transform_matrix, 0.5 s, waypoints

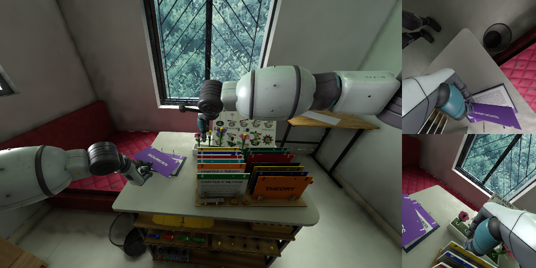R 782 -15 220, -1 0 -100, 100 -1 -1, 0, tips 21 44 153, 24 73 155, 9 54 93. L 720 251 88, 89 -28 -36, 41 15 90, 0, tips 21 -51 152, 29 -64 154, 9 -55 79. Base. Head 0 32. Camera 243 0 571, 85 0 -53, 0 -100 0
right matrix: 0.006 1.000 -0.006 0.782 1.000 -0.006 -0.002 -0.015 -0.002 -0.006 -1.000 0.220; gripper: 0.000; thumb: 0.021 0.044 0.153; index: 0.024 0.073 0.155; middle: 0.009 0.054 0.093
left matrix: 0.198 0.412 0.889 0.720 0.948 0.149 -0.281 0.251 -0.248 0.899 -0.361 0.088; gripper: 0.000; thumb: 0.021 -0.051 0.152; index: 0.029 -0.064 0.154; middle: 0.009 -0.055 0.079
base: 0.000 0.000 0.000
head: -0.001 0.559

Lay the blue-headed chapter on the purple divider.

right matrix: 0.008 1.000 -0.003 0.782 1.000 -0.008 0.002 -0.015 0.002 -0.003 -1.000 0.213; thumb: 0.021 0.043 0.154; index: 0.025 0.073 0.155
left matrix: 0.198 0.412 0.890 0.719 0.948 0.149 -0.280 0.251 -0.248 0.899 -0.361 0.089; thumb: 0.032 -0.070 0.145; index: 0.029 -0.045 0.145; middle: 0.009 -0.056 0.079
head: -0.002 0.562
